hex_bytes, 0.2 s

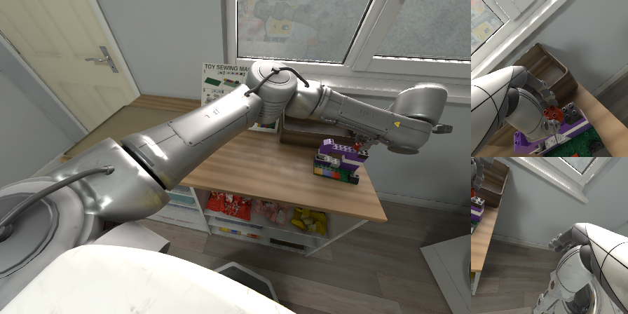R 593 286 105, 0 100 0, 63 0 78, 104, tips 9 -10 133, 25 112 135, 7 113 135, -11 113 131. L 459 396 417, 0 100 0, -32 0 -95, 23, tips 15 -29 134, 27 -66 135, 7 -69 135, -11 -46 61. Base. Head 24 48. Camera 534, 0 74 67, 100 0 0

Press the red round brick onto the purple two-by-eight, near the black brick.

8008008008008008000008008008008008008008008008008008008007F27FF802800800800ECF800800800800800800800800800800800800800800800800800
